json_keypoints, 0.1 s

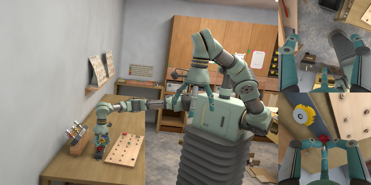R 524 -501 73, 0 0 -100, 27 96 0, 9, tips 0 -15 132, 11 5 131, -9 5 130. L 562 113 504, 0 0 -100, 0 -100 0, 142, tips 0 82 147, 71 -41 147, -71 -41 147. Base. Camera 1254 513 711, -69 -69 -22, -72 69 10
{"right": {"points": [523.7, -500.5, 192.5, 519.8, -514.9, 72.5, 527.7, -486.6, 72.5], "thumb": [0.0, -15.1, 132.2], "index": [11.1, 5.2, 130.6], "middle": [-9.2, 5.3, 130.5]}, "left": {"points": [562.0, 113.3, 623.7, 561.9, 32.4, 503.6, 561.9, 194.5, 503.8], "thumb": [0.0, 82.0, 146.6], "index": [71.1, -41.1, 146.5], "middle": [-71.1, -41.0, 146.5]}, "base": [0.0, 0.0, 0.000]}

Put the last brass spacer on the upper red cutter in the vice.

{"right": {"points": [523.9, -500.6, 185.7, 521.4, -510.4, 65.7, 526.7, -491.2, 65.7], "thumb": [0.0, -5.8, 125.9], "index": [-1.3, -2.1, 120.5], "middle": [1.4, -1.2, 121.4]}, "left": {"points": [562.3, 113.3, 623.8, 562.2, 32.3, 503.8, 562.2, 194.4, 503.9]}, "base": [-0.1, -0.1, 0.000]}
